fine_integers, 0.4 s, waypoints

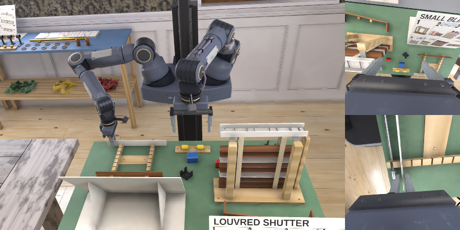R 339 -363 37, 0 0 -100, 100 0 0, 14. L 635 42 358, 0 0 -100, 0 -100 0, 110. Base. Camera 1456 75 1019, -80 -9 -59, -7 100 -7
33897,-36349,3712,-22200,-22217,-21,1382,63487,4216,35806,-31399,1,30,11000,0,0,0

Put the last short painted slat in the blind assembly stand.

33902,-36378,3711,-22191,-22205,-20,0,63480,4211,35805,-31413,1,20,11000,3,-16,0
